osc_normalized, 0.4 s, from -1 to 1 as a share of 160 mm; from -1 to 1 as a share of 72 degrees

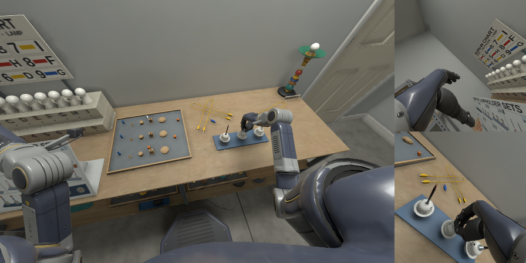R 503 -362 106, 0 0 -100, 99 13 0, 0, tips 15 40 124, 24 54 125, 6 53 125, -9 40 61, -21 39 56. L 398 457 392, 34 71 -62, -45 -46 -77, 96, tips 15 12 123, 21 -106 124, 4 -106 125, -13 -107 122, -28 -104 102. Base. Head -11 54. Camera 104 -15 711, 58 -12 -81, -20 -98 0

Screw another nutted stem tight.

[0.004, 0.008, -0.004, 0.002, -0.001, -0.655, 1.00, 0.000, 0.000, 0.000, 0.000, 0.000, 0.000, 0.000, 0.000, 0.000, -0.005, -0.001, -0.019, -0.004, 0.001, -0.012, 0.001, 0.002, -0.002, 0.000, 0.000, 0.000, -1.00, 0.000, 0.000, 0.000, 0.000, 0.000, 0.000, 0.000, 0.000, 0.000, 0.000, 0.000, 0.000, 0.000, 0.000, 0.000, 0.000, 0.000, 0.000, 0.000, 0.000]
